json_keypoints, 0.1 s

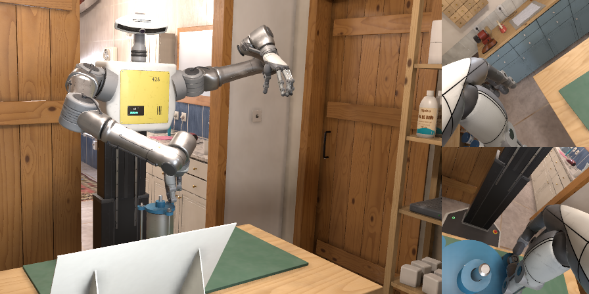R 527 -90 184, 0 2 -100, -94 34 0, 6, tips 17 36 122, 19 67 123, 7 48 68, -11 46 61. L 522 341 553, 0 0 -100, -100 0 0, 104, tips 9 10 133, 25 -112 135, 7 -113 135, -11 -113 131. Base. Camera 1878 -829 626, -81 56 -16, 56 83 4
{"right": {"points": [527.2, -91.7, 303.6, 539.4, -93.9, 183.5, 515.3, -85.3, 183.6], "thumb": [17.3, 35.7, 121.9], "index": [19.1, 67.1, 123.2], "middle": [7.3, 47.8, 67.6], "ring": [-10.7, 46.1, 60.6]}, "left": {"points": [522.5, 340.4, 672.5, 460.3, 340.6, 552.7, 584.0, 340.6, 552.3], "thumb": [8.8, 9.9, 133.1], "index": [24.9, -112.5, 134.8], "middle": [6.5, -112.5, 135.3], "ring": [-11.4, -113.2, 131.3]}, "base": [0.0, 0.0, 0.000]}

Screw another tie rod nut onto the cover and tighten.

{"right": {"points": [525.5, -88.5, 302.8, 538.7, -87.2, 182.8, 512.3, -90.6, 182.8], "thumb": [17.6, 35.0, 121.9], "index": [19.1, 67.5, 123.1], "middle": [7.2, 46.8, 73.6], "ring": [-10.7, 44.1, 65.6]}, "left": {"points": [521.7, 341.1, 672.8, 459.6, 340.9, 552.9, 583.3, 340.9, 552.6]}, "base": [0.0, 0.1, 0.000]}
